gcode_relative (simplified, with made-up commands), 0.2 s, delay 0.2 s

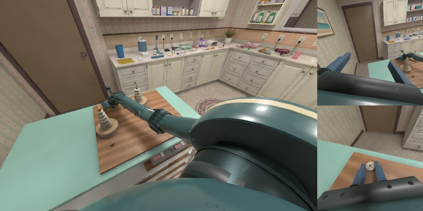R 764 -182 887, 77 23 -59, 28 -96 0, 26. L 338 367 1315, 93 -35 -7, -35 -86 -38, 110. Base. Head -43 40. Camera 91 -58 1361, 56 -52 -64, -68 -73 0

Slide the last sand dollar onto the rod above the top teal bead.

T1 G91 G1 X-3.4 Y-4.9 Z20.8 A-0.1 B-0.1 C-0.2 S22.8
